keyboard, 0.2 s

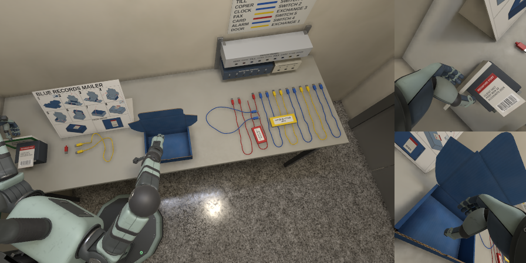R -199 1096 335, 0 100 7, 2 -7 100, 55, tips 13 6 105, 18 73 106, 3 74 105, -10 74 102. L -935 1093 390, 12 72 -68, 13 -69 -71, 45, tips 13 -8 105, 17 -68 106, 4 -63 105, -10 -70 102. Base. Camera 2084, 0 94 35, 100 0 0

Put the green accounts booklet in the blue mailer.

L> a1 f7 s1 i7 j1 x10 thumb 0 -3 0 index 0 2 0
